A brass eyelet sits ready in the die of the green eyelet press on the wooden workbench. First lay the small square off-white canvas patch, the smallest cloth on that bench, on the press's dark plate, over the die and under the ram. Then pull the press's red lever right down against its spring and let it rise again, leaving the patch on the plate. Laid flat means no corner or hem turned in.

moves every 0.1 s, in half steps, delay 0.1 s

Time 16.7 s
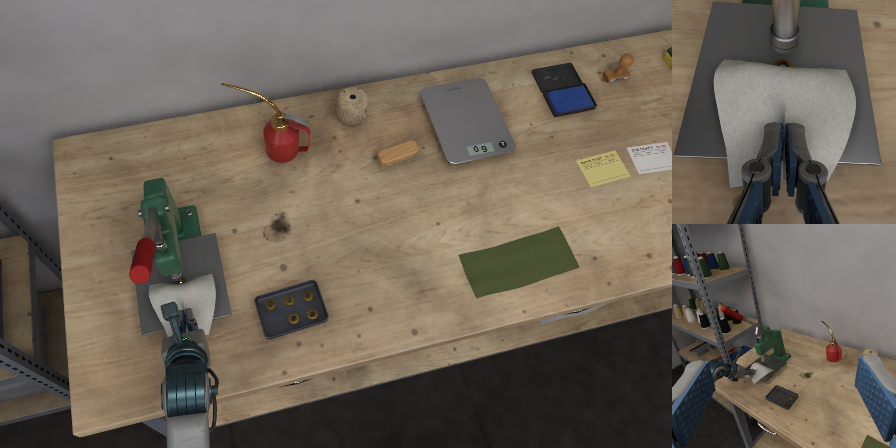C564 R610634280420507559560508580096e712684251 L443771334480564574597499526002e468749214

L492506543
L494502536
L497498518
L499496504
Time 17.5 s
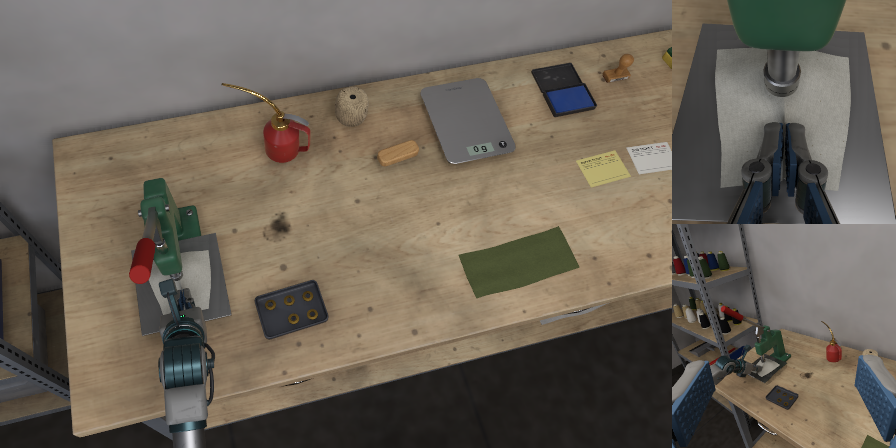C564 R610634280420507559560508580096e712684251 L440773343480564574597499526002e468748225

L502506499500502500518
L501506498
hold
L501506498
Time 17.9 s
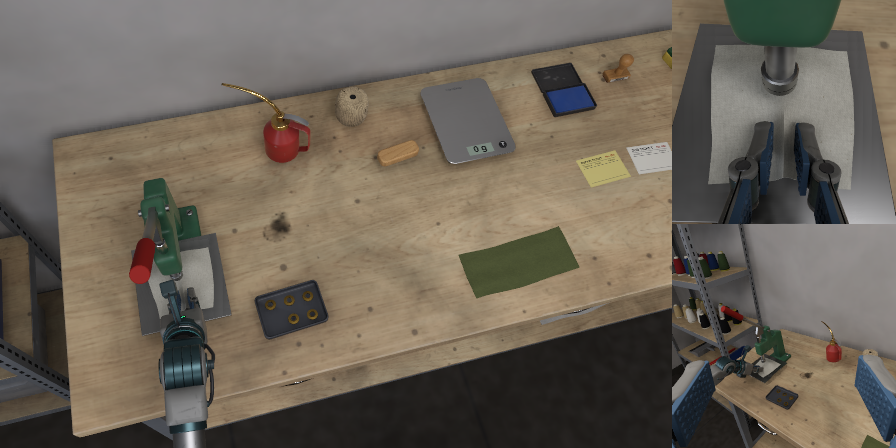C564 R610634280420507559560508580096e712684251 L440773343481563575597500525020e468748225

L501504498498500499520
L501506498
L500506500
hold
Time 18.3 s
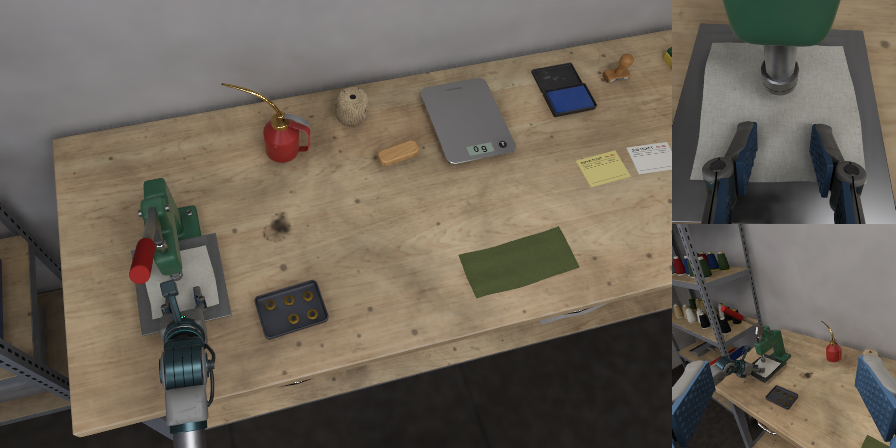C564 R610634280420507559560508580096e712684251 L440774343480563575597500525040e468748225

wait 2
L500506500498502499505
L498506499498506499500
L496506499498508499510
L497506497500510500500
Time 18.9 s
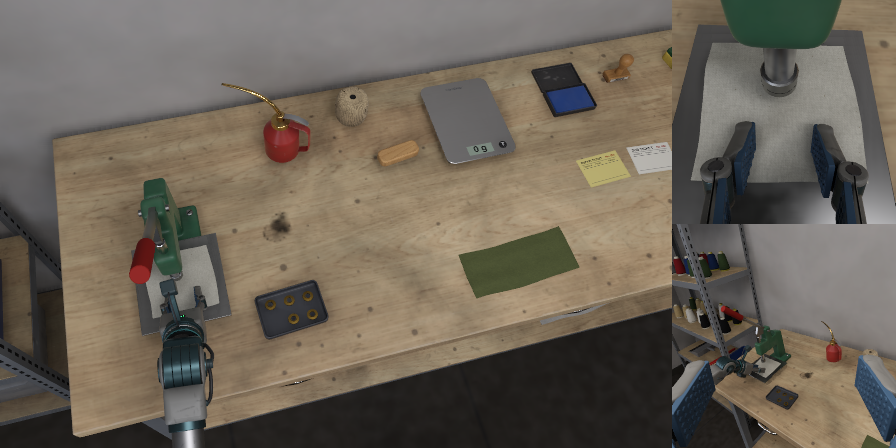C564 R610634280420507559560508580096e712684251 L440774343482564575597500523044e467747225

L497504497500508500500
hold
hold
hold
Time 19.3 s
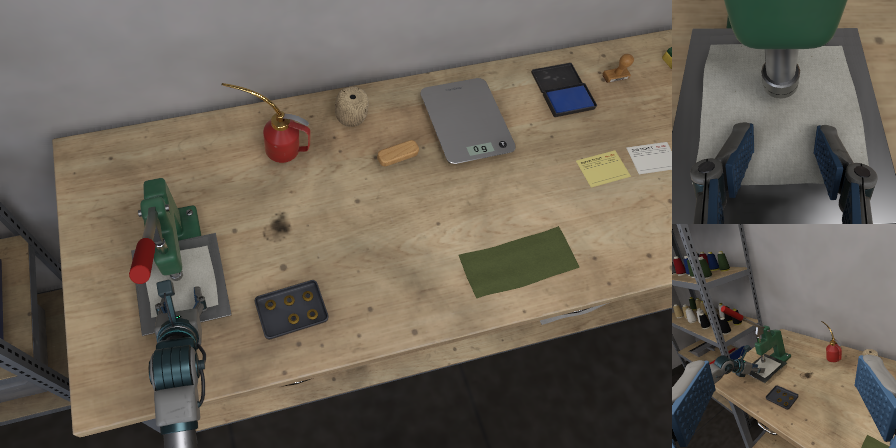C564 R610634280420507559560508580096e712684251 L439774343486563576598500519049e465746225

L503484490
L506464479498500499503
L509446467502498501500
L513438454504498501506
